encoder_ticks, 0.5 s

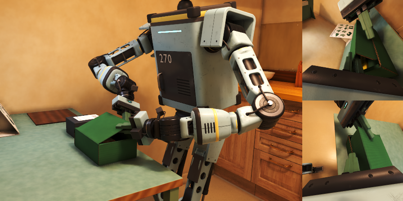R joints 73 24 -99 113 27 -44 9, 364 80 895, 31 65 -69, 91 1 42, 0. L joints 18 46 -34 104 124 -30 -159, 420 139 913, 42 -89 -17, -36 0 -93, 6. Torso joints 505. Base. Camera 849 1014 1205, -53 -83 -19, -84 54 2
2875,2320,918,3337,2358,1545,2146,0,2251,2566,1657,3233,3458,1705,244,6,505,0,0,2048

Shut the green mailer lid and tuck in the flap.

2931,2340,934,3390,2453,1506,2140,0,2246,2561,1663,3227,3469,1690,236,0,505,0,0,2048
